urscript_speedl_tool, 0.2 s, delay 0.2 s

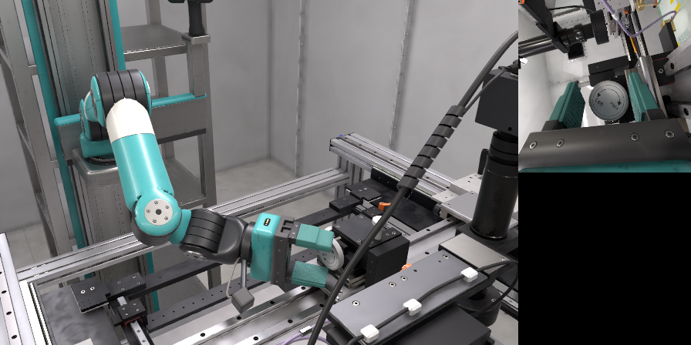R 90 438 562, 97 6 -25, -5 100 6, 59. Camera 1726, 0 46 89, 100 1 0

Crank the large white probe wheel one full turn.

speedl(in_tool([-0.002, -0.002, 0.003, 0.15, -0.03, -0.15]), a=5)
rq_move(94)
